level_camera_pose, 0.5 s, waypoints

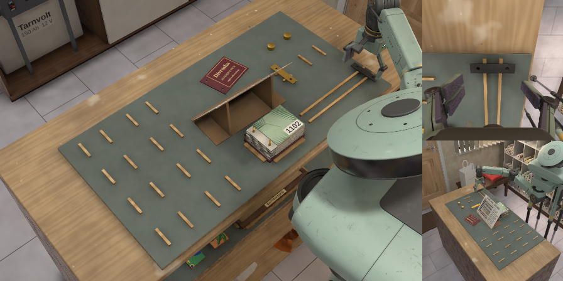R 472 1139 1145, 0 100 0, 66 0 -75, 108. Base. Camera 1198, -1 80 60, 100 1 0
R618785536500600500566500425108 B500500500

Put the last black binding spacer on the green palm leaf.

R623788540500600501566500425108
